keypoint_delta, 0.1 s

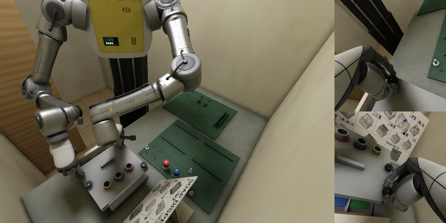R -325 620 303, 1 100 1, 48 0 -87, 14, tips 16 36 133, 29 67 135, 6 66 134, -11 46 61. L -187 623 445, -2 100 0, 18 1 -98, 20, tips 16 -36 132, 26 -69 135, 2 -76 136, -11 -46 60. Base. Camera 752, 4 67 74, 100 -6 0

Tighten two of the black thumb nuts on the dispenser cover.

R502499500508500489490500511t505537481i494480492m499482492r500500500 L501500502496500514508500485t500470486i497518493m504520491r500500500 B500500500
